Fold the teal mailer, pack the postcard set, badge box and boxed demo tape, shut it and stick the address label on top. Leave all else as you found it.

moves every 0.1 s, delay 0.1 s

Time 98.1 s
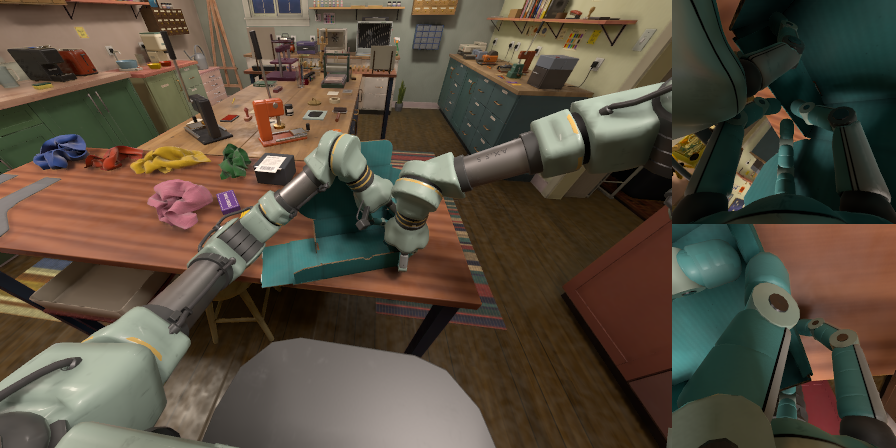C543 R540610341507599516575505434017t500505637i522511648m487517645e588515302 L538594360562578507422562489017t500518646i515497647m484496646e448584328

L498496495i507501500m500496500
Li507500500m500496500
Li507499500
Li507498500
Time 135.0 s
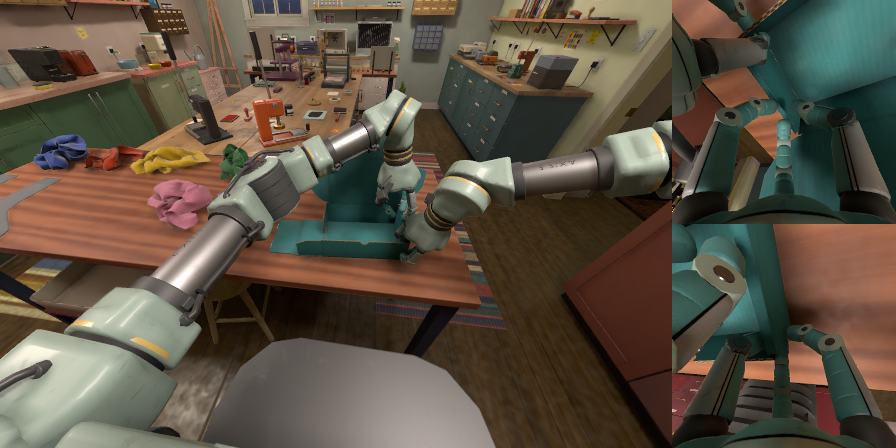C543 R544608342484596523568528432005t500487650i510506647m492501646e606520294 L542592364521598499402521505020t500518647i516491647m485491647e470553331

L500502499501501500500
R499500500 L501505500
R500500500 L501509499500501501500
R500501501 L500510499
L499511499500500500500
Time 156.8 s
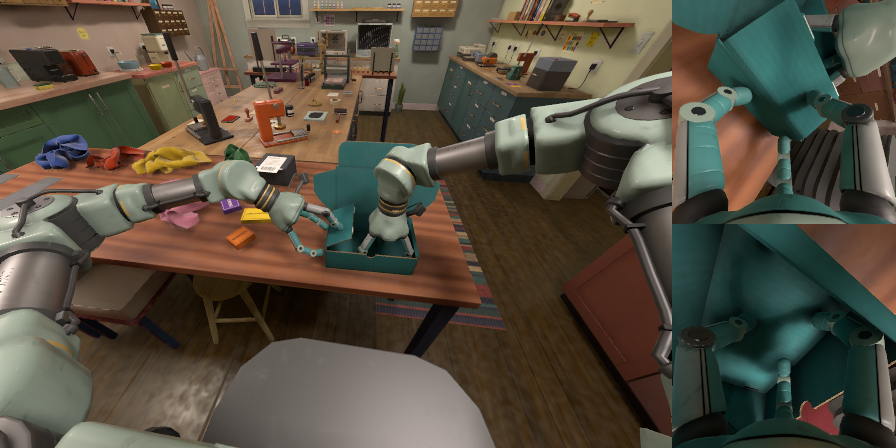C543 R530612345500600499492499400071t500456646i538522647m462522647e581521309 L495597350576565495564425486074t500538650i542475646m458476647e391557315

L510506500505497536500
Rm486505502 L509511500505497536500t500501500
L508514501504497536500
L506517501504497533500t500499500
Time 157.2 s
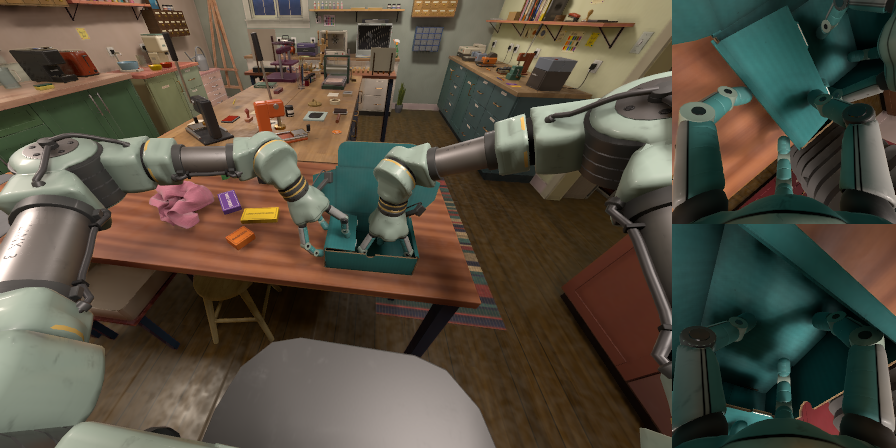C543 R530612345500600499493499400071t500457647i538522647m462522647e581521309 L498601350535593503593465486075t500539650i542476646m458476647e414536327

L505518501504497528500
Rt500496500i497500501 L503518500503498519500e545486508
L501515500502499512500
L500509500
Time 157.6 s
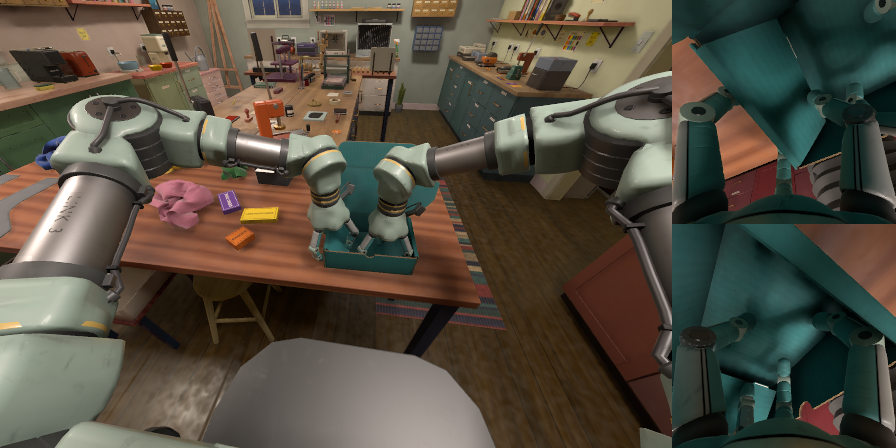C543 R530612345500600499493499400072t500456647i538522646m462522647e580521309 L498607350506600508599495488074t500539650i542476646m458476647e429530330

L499504500500500502500
hold
Rt500498501
Ri498500502 L500500500
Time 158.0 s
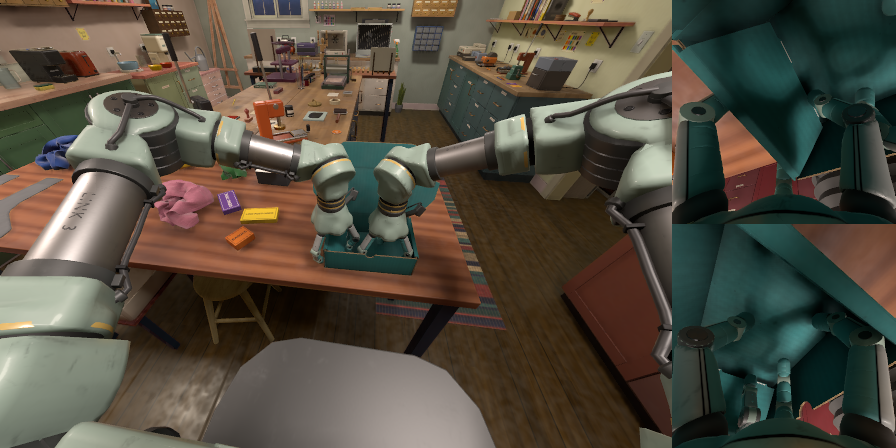C543 R530612345500600499492499400073t500455646i538522646m462522647e581521309 L498609350501600509599500488074t500539650i542476646m458476647e432529330

Rt500499501 Lt500490497i496502500m503502500
L499500498499500500500i490506500m510506500
Ri499500501 L497500496498500500500i490506500m510506500
Rt500499500 L495500494i490507500m498500500
L495500493t500497499i490507500
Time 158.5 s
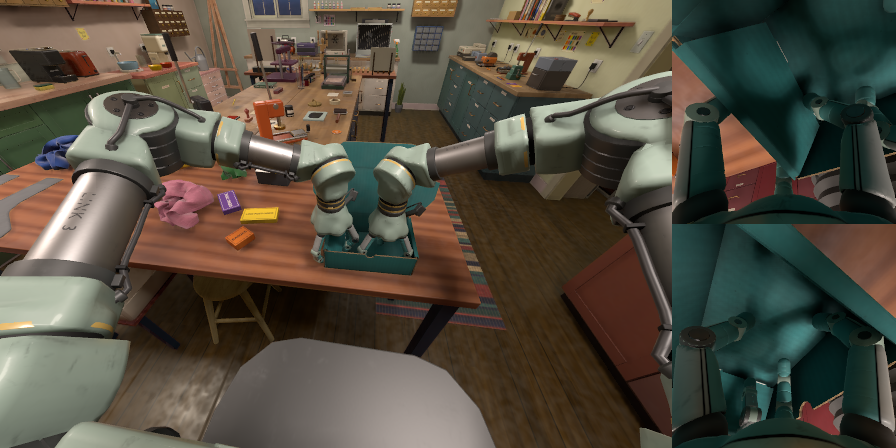C543 R530612345500600500492500400073t500455647i538522647m462522647e581521309 L498609349501600507599500488060t500532647i535479647m465479647e431529330

L494500493i489507499
Rm487504501 L494500494i489507499
L494500495i489507499
L495500496499500498500i489507500
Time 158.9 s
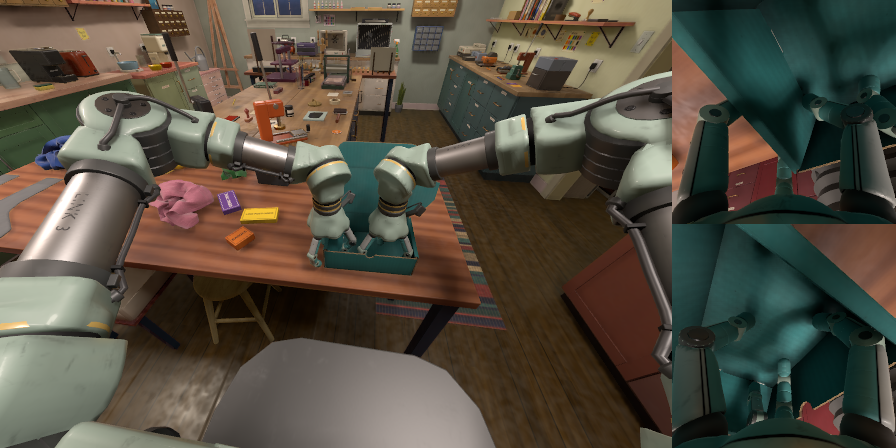C543 R530612345500600499492499400073t500455647i538522646m462522647e581521309 L496609347501600507599500488057t500532647i526484647m459477647e430529330

L495500497499500494500i490507500
Rm487504502 L495500498498501489500t500493498i495504497m508504499
Rt500500501i500499502 L495500499498501486500t500482493i485510489m522512494
L496500500498501485500t500472488i476516481m533519488
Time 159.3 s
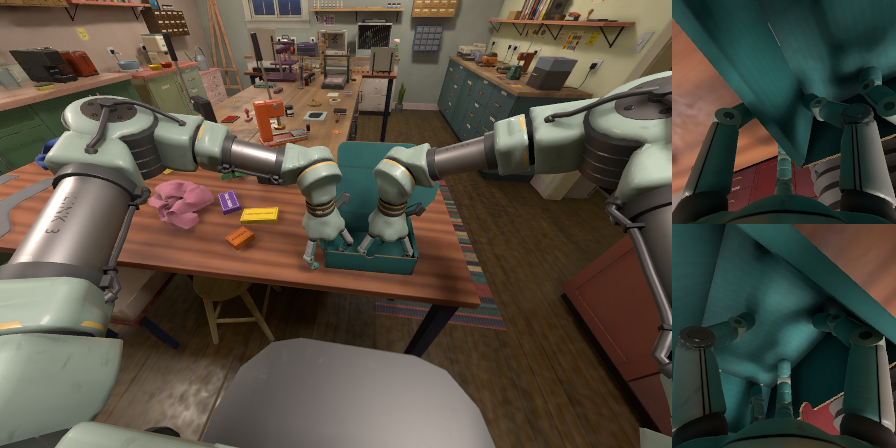C543 R530612345500600500492500400073t500456647i538522646m461522646e580521309 L495609345508600506599493488049t500532647i517489647m460478647e424531329

L496499500498501485500t500474487i476516481m528516487
L497498500499501486500t500472487i478517484m519511491
Rm487503502 L497497500t500472487i484517487m510508495
Rt500499500 L499497500500500495500t500474487i486516488m509507496
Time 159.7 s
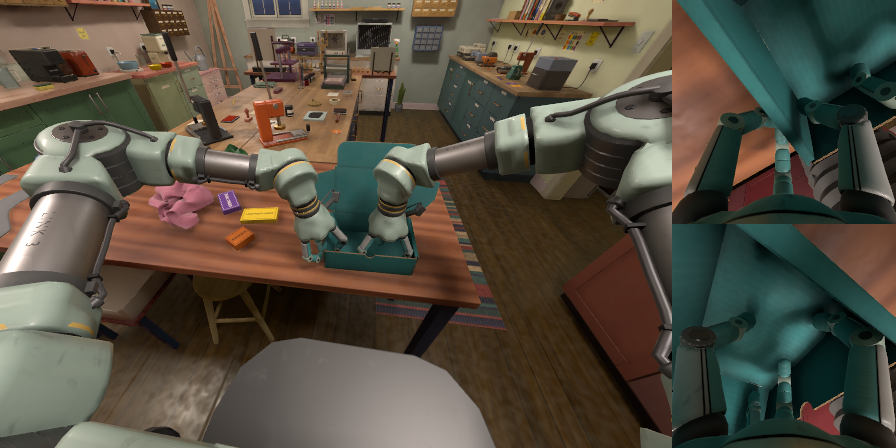C543 R530612345500600500492500400073t500456647i538523646m462523646e580521309 L494610345526597503596475487014t500522645i501492638m489491638e412538326

Lt500480490i484516487m511507495
Lt500479489
Lt500478488i483517485m512508493
L501498500500500501500i483517484m513508492
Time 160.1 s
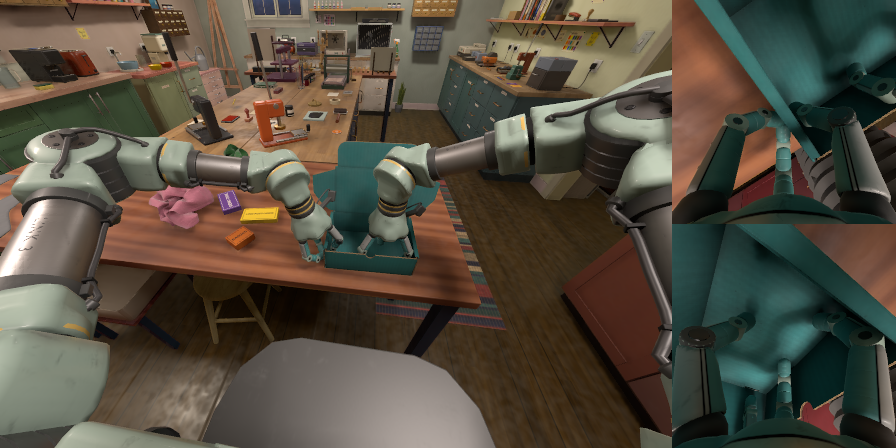C543 R530612345500600500492500400073t500456647i538522646m462523646e581521309 L494609345529595503595471487008t500514644i500493640m488492640e410539326

L502499500500500506500t500487493i492512492m507505497
Rt500500499i500498502m487502503 L503499500501499513500t500504499i511500502m494498503
Rt500501500 L505499500502499517500t500517502i526492506m485492506
Rt500501500i500499502 L506496501502499518500t500519502i527491506m484492506
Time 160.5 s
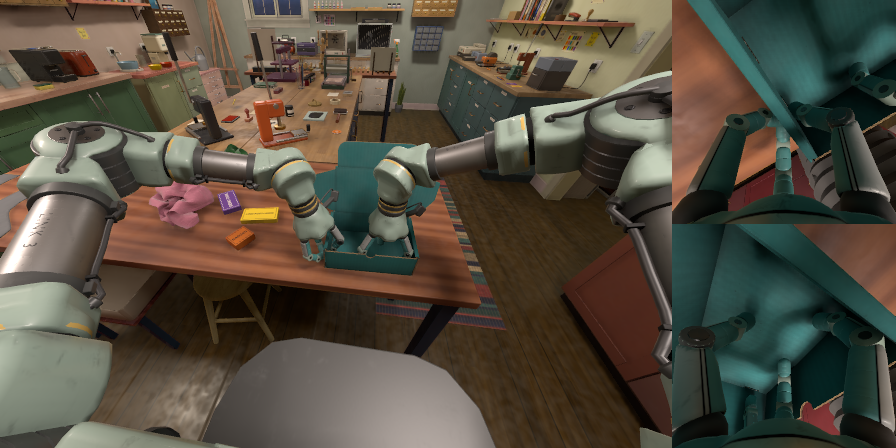C543 R530612345500600499492499400073t500455647i538522646m462522646e581521309 L494609345522597504597478487008t500515644i500493640m488492641e414536327

L503482502501499513500i524490505
L500467504501499508500t500505501i511495502
L500456506500500505500i503499500
L504455509500502504500t500499500
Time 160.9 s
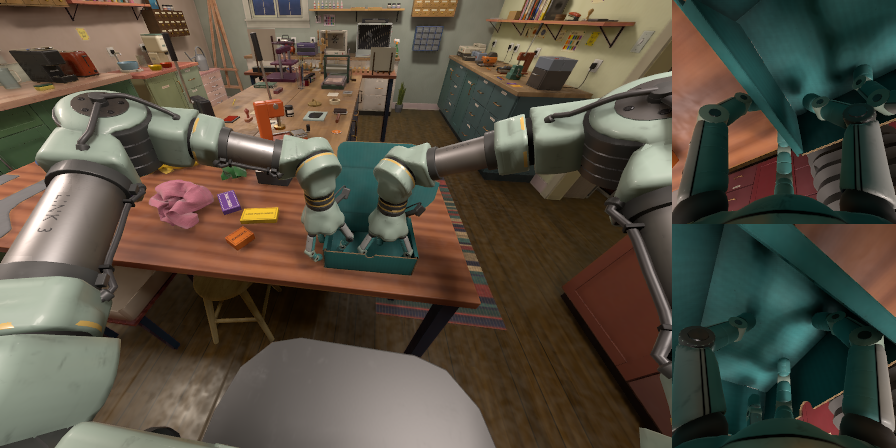C543 R530612345500600499492499400072t500456646i538522647m462522647e580521309 L494604346505600506599496488049t500533647i529483647m473485646e425527328

Rm486504501 L512470509497508504500
L517488507495512503500
L514500504496511502500
hold
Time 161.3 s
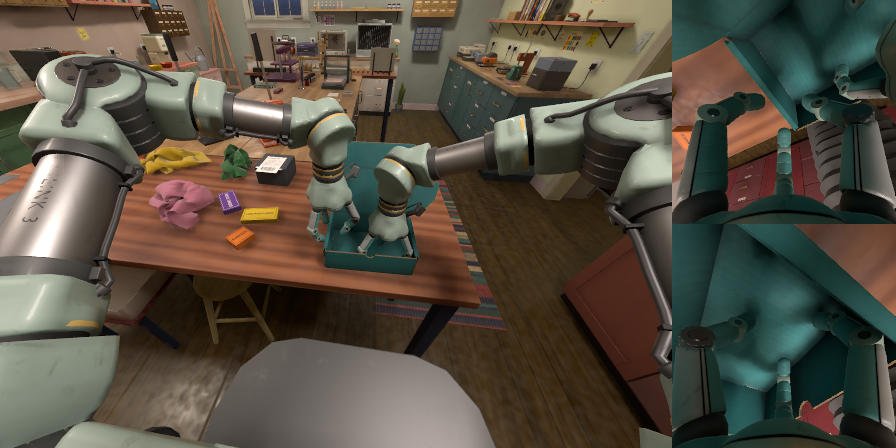C543 R530612345500600499492499400072t500456646i538521647m462521647e581521309 L498592349500600503598500480049t500532647i528484646m472484647e432520327

hold
hold
hold
Ri501500502
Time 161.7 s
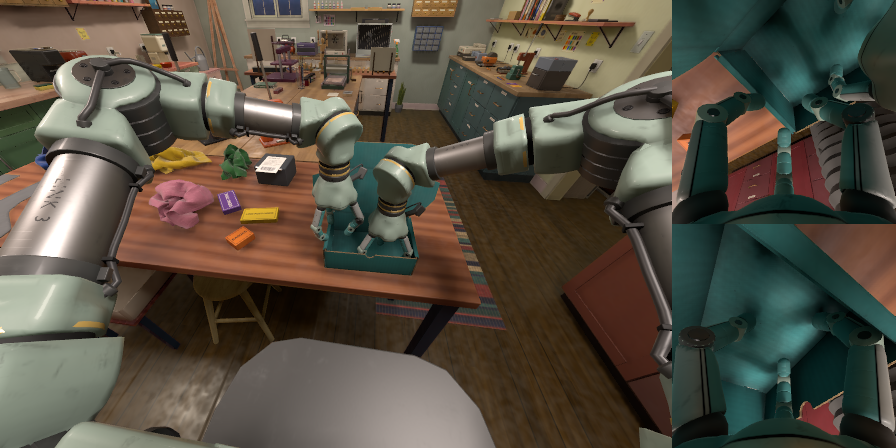C543 R530612345500600499492499400072t500456646i538522647m462522646e580521309 L500592349500600502597501475049t500532647i528484646m472484647e434520328

Rt500499501i501500501
L499501500
hold
hold
L499500501
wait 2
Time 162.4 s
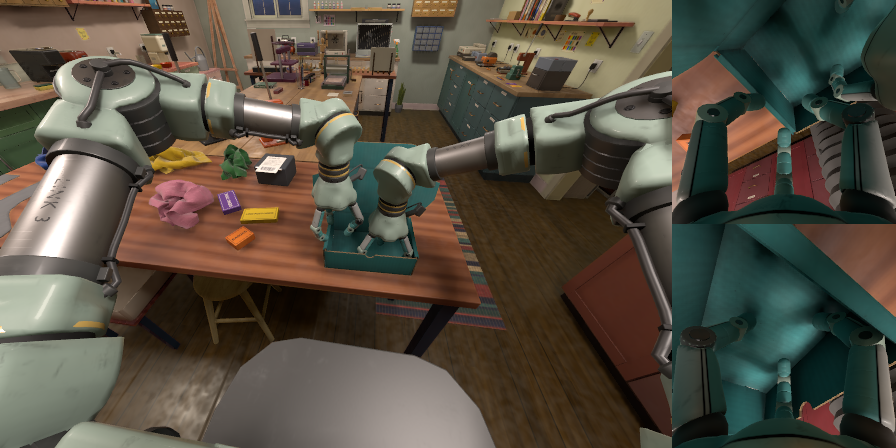C543 R530612345500600500492500400072t500457647i538522646m462522646e581521309 L499593349500600502597501475049t500532647i528484646m472484647e434520328

L500506501
L500513501
Rt500498500 L500519501
Ri502500502 L500520501
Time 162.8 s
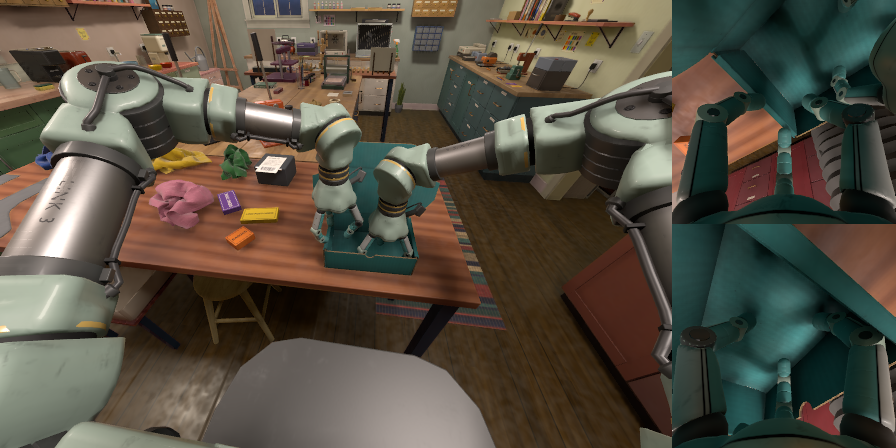C543 R530612346500600500492500400072t500457647i538522646m462522646e581521309 L499595349500600502597500475048t500532647i528484646m472485646e434521328

Rm487504502 L499521501
Lm500499503
L499520501499500499500i499500502
Ri502502502 Lm501498504
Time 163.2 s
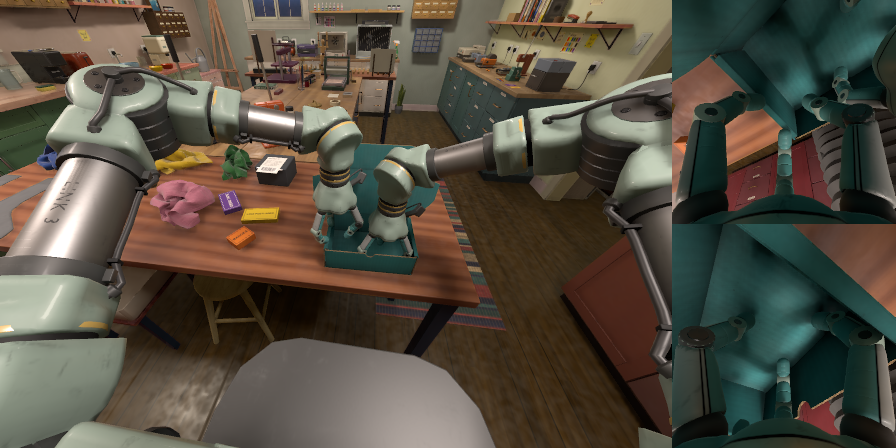C543 R530612346500600500492500400072t500455647i538521646m462521646e580522311 L500596350499600502597501476049t500532647i528484645m472485644e435522330

Li499500503m501498505
Rm487506502
hold
Rt500500501i502503502 Li498500503m500497505
